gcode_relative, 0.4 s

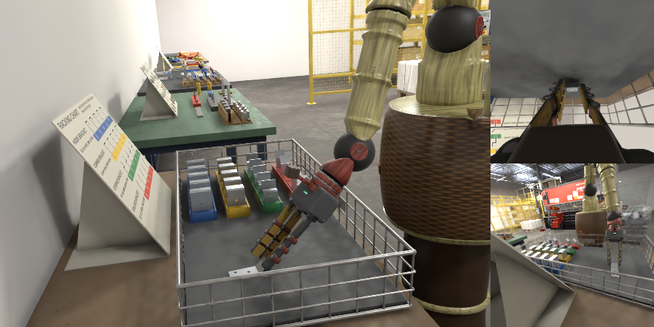R 439 476 49, 61 36 -71, -52 86 0, 31. Base. Camera 264 1210 500, 26 -91 -31, -97 -25 -6

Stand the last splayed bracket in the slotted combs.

G91 G1 X31.0 Y-51.4 Z32.9 A-2.6 B-3.0 C-12.0 S0.0
